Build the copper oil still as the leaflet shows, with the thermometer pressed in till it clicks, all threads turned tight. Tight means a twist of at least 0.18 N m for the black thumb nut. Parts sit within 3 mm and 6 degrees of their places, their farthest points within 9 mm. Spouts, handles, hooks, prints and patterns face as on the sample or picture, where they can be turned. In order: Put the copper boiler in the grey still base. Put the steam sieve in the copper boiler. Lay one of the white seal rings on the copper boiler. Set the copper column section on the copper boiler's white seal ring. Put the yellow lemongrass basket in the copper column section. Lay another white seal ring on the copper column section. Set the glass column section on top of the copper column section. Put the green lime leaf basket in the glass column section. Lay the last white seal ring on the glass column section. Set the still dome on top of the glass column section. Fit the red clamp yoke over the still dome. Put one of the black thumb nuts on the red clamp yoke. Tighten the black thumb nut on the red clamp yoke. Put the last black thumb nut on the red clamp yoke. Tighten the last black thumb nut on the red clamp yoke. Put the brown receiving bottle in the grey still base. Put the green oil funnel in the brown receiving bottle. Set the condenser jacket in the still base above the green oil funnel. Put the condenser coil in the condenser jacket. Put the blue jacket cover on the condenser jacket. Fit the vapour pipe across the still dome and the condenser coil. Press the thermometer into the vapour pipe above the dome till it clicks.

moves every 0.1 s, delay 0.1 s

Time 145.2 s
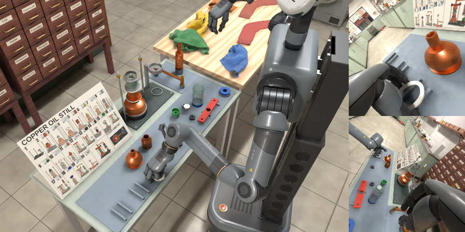C548 R549708574500600500413500452009t517534623i525560624m506559625r487540567e651633571 L479787431499600499571501570053t519488623i527417625m506418624r487460567e563739385

Lt500503500
Lt500501500i500501500m500499500
Lm500498500
Lt500499500m500497500
Lm500497500
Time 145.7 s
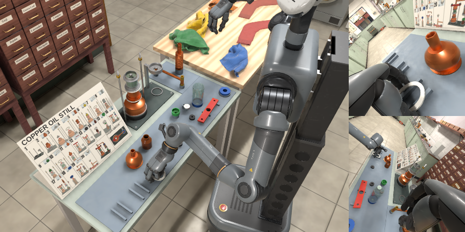C548 R549708574500600500413500452009t517534623i525560624m506559625r487540567e651633571 L479787431499600499571501570056t519490624i527418625m506418625r487460567e563739385

Li500500499m500497499
L500500499t500499500i500499499m500498499
L500495499m500500499
L499489500t500498499i500500501m500502500
